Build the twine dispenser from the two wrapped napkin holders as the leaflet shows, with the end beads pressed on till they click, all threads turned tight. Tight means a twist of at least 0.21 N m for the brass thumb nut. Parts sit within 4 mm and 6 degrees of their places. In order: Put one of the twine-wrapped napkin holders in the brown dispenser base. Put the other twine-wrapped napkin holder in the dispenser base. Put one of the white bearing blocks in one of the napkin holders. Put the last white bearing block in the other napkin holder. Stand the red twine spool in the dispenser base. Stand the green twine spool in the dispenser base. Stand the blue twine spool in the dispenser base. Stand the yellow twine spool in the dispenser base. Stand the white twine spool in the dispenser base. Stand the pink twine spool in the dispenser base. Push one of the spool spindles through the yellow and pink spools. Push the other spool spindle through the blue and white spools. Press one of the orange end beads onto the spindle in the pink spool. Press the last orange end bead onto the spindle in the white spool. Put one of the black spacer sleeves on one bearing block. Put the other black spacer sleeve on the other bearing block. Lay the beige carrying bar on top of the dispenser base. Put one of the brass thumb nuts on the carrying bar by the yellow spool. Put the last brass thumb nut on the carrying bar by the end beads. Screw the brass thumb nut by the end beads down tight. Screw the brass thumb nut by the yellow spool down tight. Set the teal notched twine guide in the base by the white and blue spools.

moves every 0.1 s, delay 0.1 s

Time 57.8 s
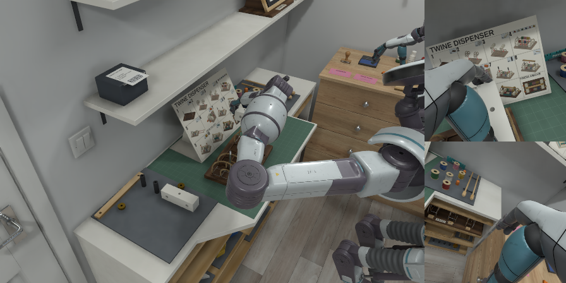C539 R712684628500600500431500572119t521486652i530630654m506630655e814703583 L542708558511596527589503454119t522526645i530360647m506360649e522677423

L501498499
L500499499
hold
L500502500
Lt497496501i500515505m501508502
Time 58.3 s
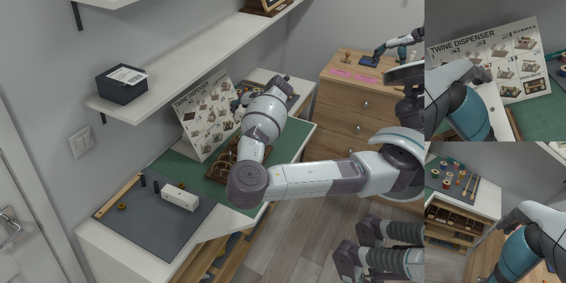C539 R712683628500600500431500572119t521486652i530630654m506630655e814703583 L542708558511596527589503454119t522526645i530360647m506360649e522677422

L500502500
L500501500
L500502500
hold
L499501500
L498500501
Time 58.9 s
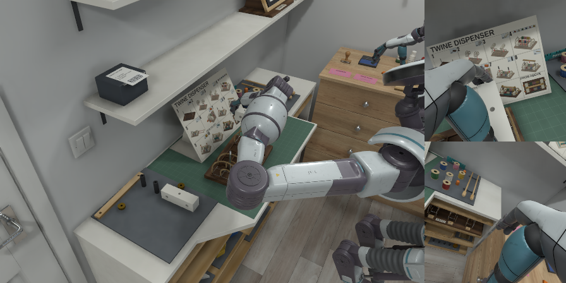C539 R712683628500600500431500572119t521486652i530630654m506630655e814703583 L542708558511596527589503454119t522526645i531360647m507360649e522677422

L498500502
L499499502t499496501i499516505
L500498502
L500499501
L501499501
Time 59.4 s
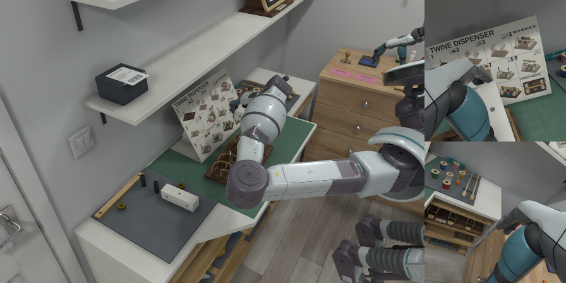C539 R712684628500600500431500572119t521486652i530630654m506630655e814703583 L541708559511596527589503454119t522526645i531360647m507360649e522677423

L502498500
L501498500
L500500500
L500502500
L500502500
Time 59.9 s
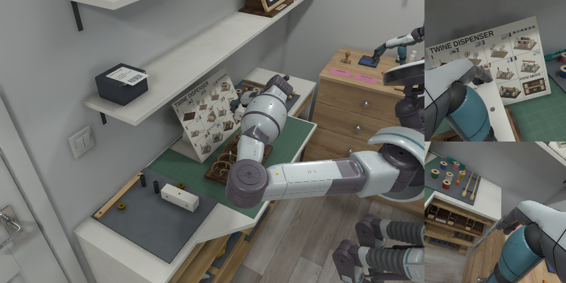C539 R712683628500600500431500572119t521486652i530630654m506630655e814703583 L542708559511596527589503454119t522526645i531360647m507360649e522677423

L500502500
hold
L500502500
hold
L500501499
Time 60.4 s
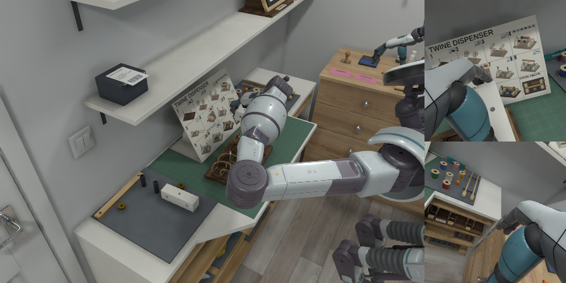C539 R712684628500600500431500572119t521486652i530630654m506630655e814703583 L542709559511596527589503454119t523526645i531360647m507360649e522678423

hold
L500501499
L500501500
L500502500
L500502500
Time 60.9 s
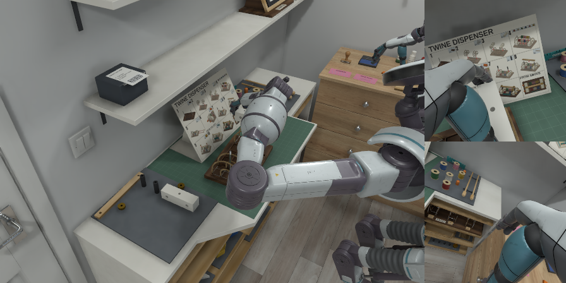C539 R712683628500600500431500572119t521486652i530630654m506630655e814703583 L542709559511596527589503454119t523526645i531360647m507360649e522678423

hold
L500502499501500500500
hold
L500502500
L500501500
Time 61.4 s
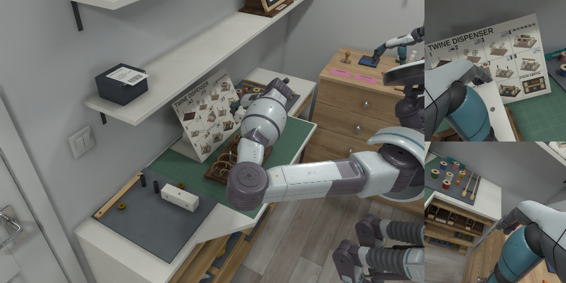C539 R712683628500600500431500572119t521486652i530630654m506630655e814703583 L542710559511595528589503454119t523526645i531360647m507360649e522679422

L500502500
L500502500
L500502500
L500501500
L500501500
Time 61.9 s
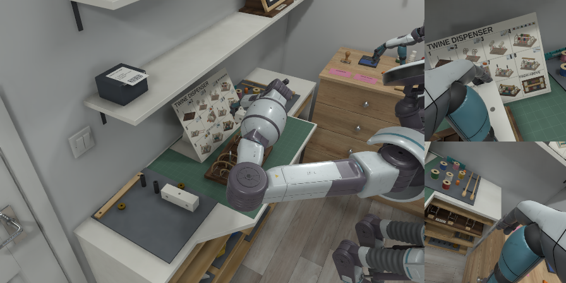C539 R712683628500600500431500572119t521486652i530630654m506630655e814703583 L542712559511595528589503454119t523526645i531360647m507360649e522679422

L500502500
hold
L500502500
hold
L500502500
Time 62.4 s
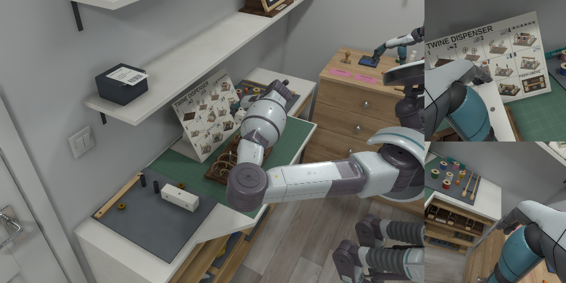C539 R712683628500600500431500572119t521486652i530630654m506630655e814703583 L542713559511595528589503454119t523526645i531360647m507360649e522679422

hold
L500502500
hold
L500502500
hold
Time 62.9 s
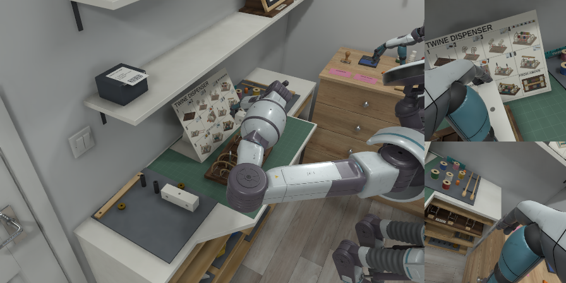C539 R712683628500600500431500572119t521486652i530630654m506630655e814703583 L542713559511595528589503454119t523526645i531360647m507360649e522680422

L500502500
L500502500
hold
L500501500
L500502500
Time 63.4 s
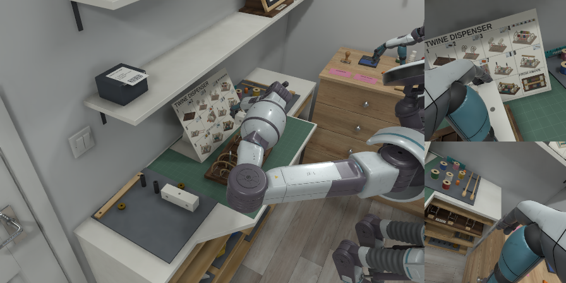C539 R712683628500600500431500572119t521486652i530630654m506630655e814703583 L542714559511595528589503454119t523526645i531360647m507360649e522680422

hold
L500502500
hold
L500502499
L500502500
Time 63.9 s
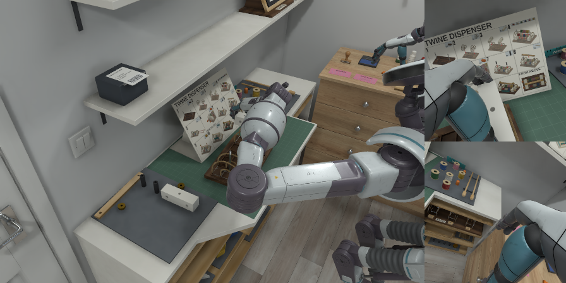C539 R712683628500600500431500572119t521486652i530630654m506630655e814703583 L542715559511595528589503454119t523526645i531360647m507360649e522681422

L500502500
L499502500
hold
L500502500
hold
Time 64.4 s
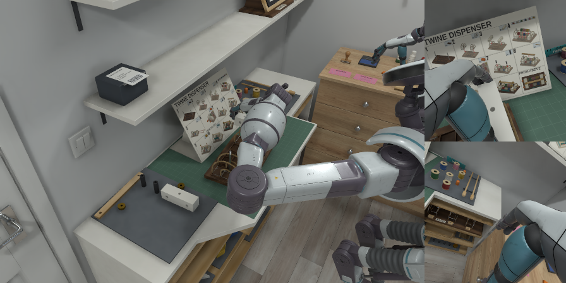C539 R712683628500600500431500572119t521486652i530630654m506630655e814703583 L542716559511595528589503454119t523526645i531360647m507360649e522681422

L500502500
L500501500
L500502500
hold
L500502500
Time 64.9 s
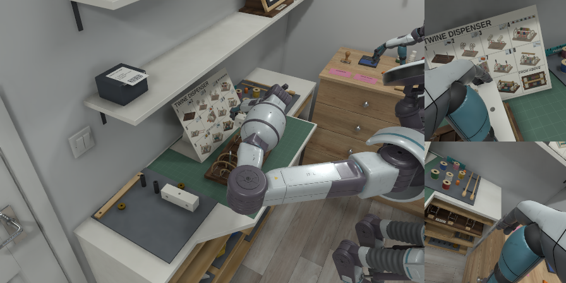C539 R712683628500600500431500572119t521486652i530630654m506630655e814703583 L542717559511595528589503454119t523526645i531360647m507360649e522682422

hold
L500502500
hold
L500502500
hold
